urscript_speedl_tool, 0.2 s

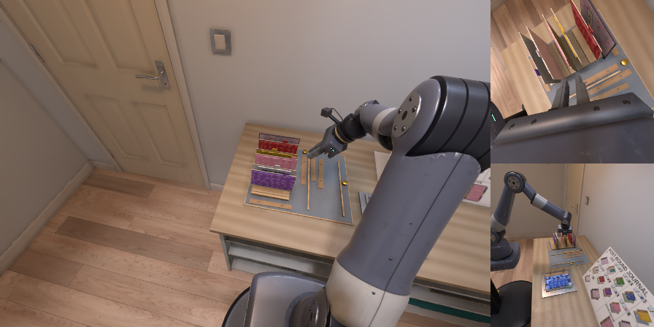R 237 545 498, -46 87 19, 43 3 90, 15. Base. Camera 731, 0 77 64, 100 0 0

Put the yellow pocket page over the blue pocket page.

speedl(in_tool([0.159, 0.031, 0.108, 0.19, 0.17, -0.61]), a=5)
rq_move(220)
set_base([0.000, 0.000, 0.00])
